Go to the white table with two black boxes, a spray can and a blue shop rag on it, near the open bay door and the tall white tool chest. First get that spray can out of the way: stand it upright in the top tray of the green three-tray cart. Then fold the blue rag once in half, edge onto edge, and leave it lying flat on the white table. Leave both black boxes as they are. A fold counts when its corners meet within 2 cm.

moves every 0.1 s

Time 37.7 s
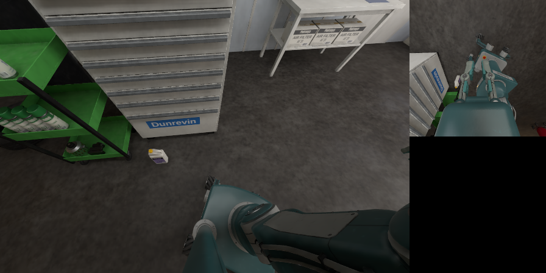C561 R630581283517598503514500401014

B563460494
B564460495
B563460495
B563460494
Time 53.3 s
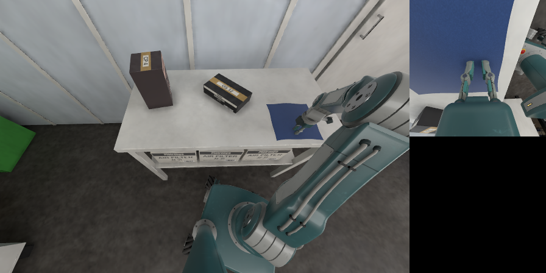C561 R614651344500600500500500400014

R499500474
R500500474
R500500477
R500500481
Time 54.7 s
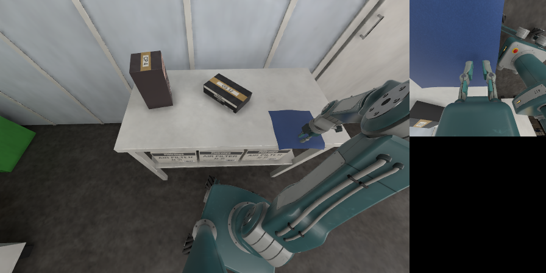C561 R614646330500600503500503400019

R500489490512500500500
R501493490516500500505
R501495489517500500500
R500495487517500500504
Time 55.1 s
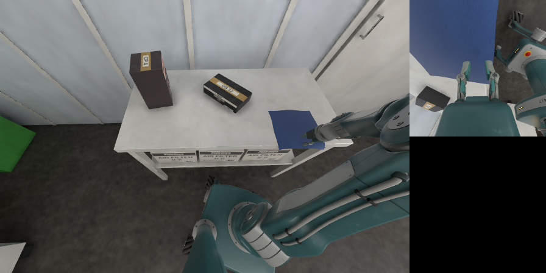C561 R614643325500596526500526404028

R500496486517500500500
R501497486517500500505
R501496487517500500500
R500496487517500500505
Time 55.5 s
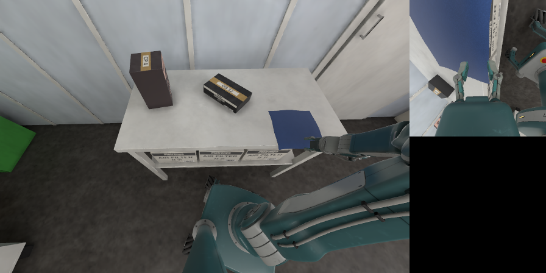C561 R615642320499587550500550413037

R500497488517500500500
R500498490518500500503
R500500491518500499500
R501502491517500499500
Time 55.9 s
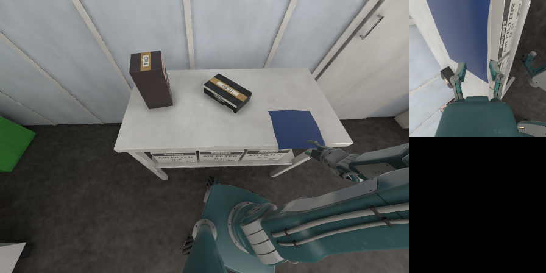C561 R615643315500570571500571430043

R500506492517500500500
R500508493517500500500
R500510495516501499500
R500510496515501499503
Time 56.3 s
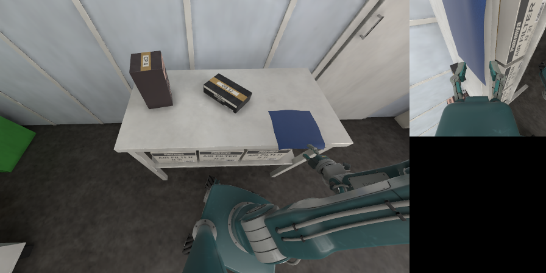C561 R615647313500551586500586449043

R500507497512500500500
R500504498508500500500
R499501499
hold
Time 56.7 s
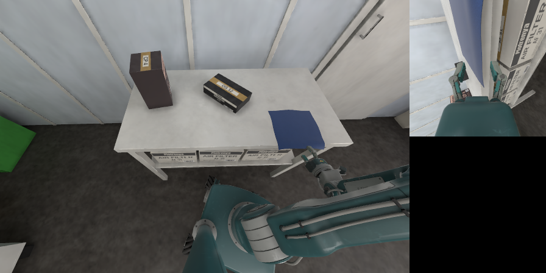C561 R615649312500542591500591458046

hold
R499501506
R499503512
R499503515
R500503516
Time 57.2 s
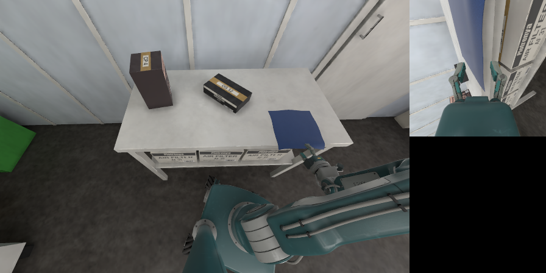C561 R615650317500542591500591458046

R499503515
R499503512
R500501507
hold
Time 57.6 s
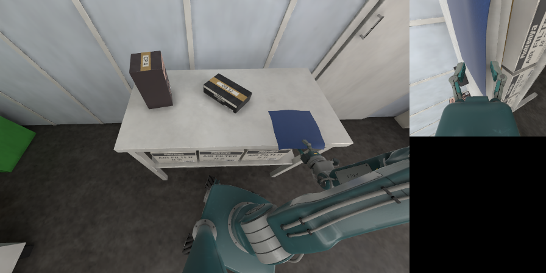C561 R615652322500542591500591458046

hold
R499498499500500500460
R499498499500500500460
R499498499500500500460
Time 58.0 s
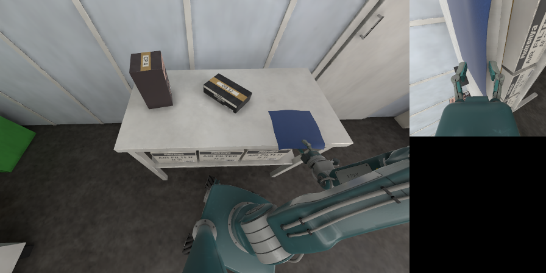C561 R615652322500542591500591458033

R499499499500500500466
hold
hold
hold
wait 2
